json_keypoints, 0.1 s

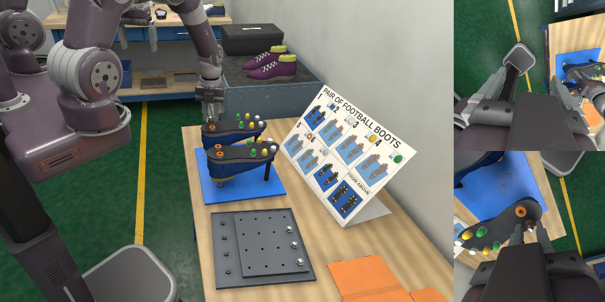R 465 -109 185, 1 1 -100, -61 79 0, 29. L 371 139 391, 0 0 -100, 57 -82 0, 94. Base. Camera -140 -749 724, 58 53 -62, 69 -72 3
{"right": {"points": [463.9, -110.3, 305.4, 479.7, -128.7, 185.4, 449.7, -90.2, 185.5]}, "left": {"points": [370.6, 138.6, 510.5, 403.1, 91.7, 390.5, 338.0, 185.3, 390.5]}, "base": [0.0, 0.0, 0.000]}

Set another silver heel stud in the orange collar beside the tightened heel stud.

{"right": {"points": [462.2, -118.2, 324.6, 478.3, -136.2, 204.5, 447.4, -98.4, 204.6]}, "left": {"points": [370.5, 138.7, 510.5, 403.2, 91.8, 390.5, 338.0, 185.4, 390.4]}, "base": [0.1, 0.0, 0.000]}
